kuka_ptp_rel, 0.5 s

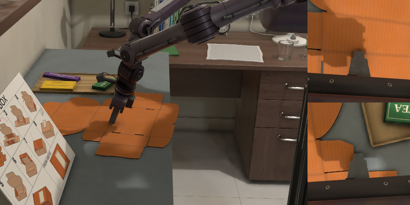R joints 69 18 -105 54 -45 -17 130, 626 -141 15, 34 -2 -94, -9 -100 -1, 0. L joints 67 19 -102 58 -41 -13 123, 610 87 17, 32 -15 -93, -7 -99 14, 0. Torso joints 832. Base. Camera 349 1621 739, 7 -92 -39, -100 -9 2

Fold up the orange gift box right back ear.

R: PTP_REL {A1 -0.31, A2 11.12, A3 4.20, A4 9.98, A5 8.71, A6 9.77, A7 -0.67}
L: PTP_REL {A1 0.04, A2 0.14, A3 0.01, A4 0.20, A5 0.00, A6 -0.05, A7 0.03}
